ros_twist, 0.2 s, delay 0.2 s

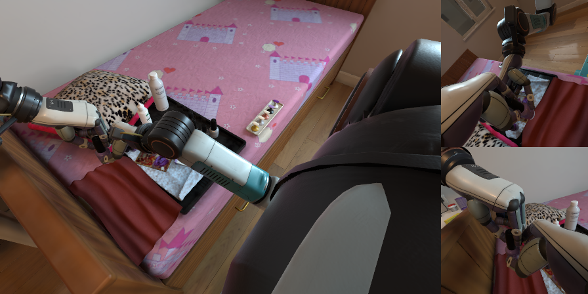R 515 -114 190, 36 69 -63, 89 -47 0, 3, tips 15 35 121, 14 72 123, 7 33 70, -8 29 64, -17 31 57. L 522 -116 223, 0 0 -100, 45 89 0, 0, tips 10 -35 121, 16 -64 122, 7 -32 76, -8 -29 70, -16 -30 59. Camera 117 -58 614, 36 -47 -81, -79 -61 0

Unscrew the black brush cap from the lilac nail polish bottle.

right_twist: {linear: {x: 0.000, y: 0.000, z: 0.000}, angular: {x: 0.00, y: 0.00, z: 0.00}}
right_gripper: {position: 0.000}
right_thumb: {thumb_x: 0.000, thumb_y: 0.000, thumb_z: 0.000}
right_index: {index_x: 0.000, index_y: 0.000, index_z: 0.000}
right_middle: {middle_x: 0.000, middle_y: 0.000, middle_z: 0.000}
right_ring: {ring_x: 0.000, ring_y: 0.000, ring_z: 0.000}
right_little: {little_x: 0.000, little_y: 0.000, little_z: 0.000}
left_twist: {linear: {x: 0.004, y: 0.001, z: -0.002}, angular: {x: -0.03, y: -0.01, z: 0.33}}
left_gripper: {position: 0.000}
left_thumb: {thumb_x: 0.006, thumb_y: -0.001, thumb_z: -0.001}
left_index: {index_x: 0.000, index_y: 0.000, index_z: 0.000}
left_middle: {middle_x: 0.000, middle_y: -0.001, middle_z: -0.006}
left_ring: {ring_x: 0.000, ring_y: -0.001, ring_z: -0.007}
left_little: {little_x: 0.000, little_y: 0.000, little_z: 0.000}
